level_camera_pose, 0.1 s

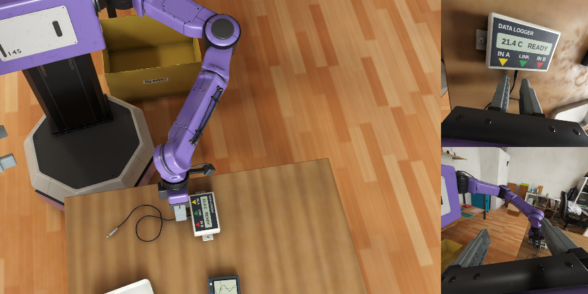R -441 1040 521, 89 7 45, 44 -34 -83, 94. L -74 1338 482, 6 95 -30, 16 -30 -94, 22. Camera 1374, 2 89 45, 100 -2 0
R390760380589507545544466417094 L482835371506595470516470406022

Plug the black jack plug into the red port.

L482835371505595470517469406022
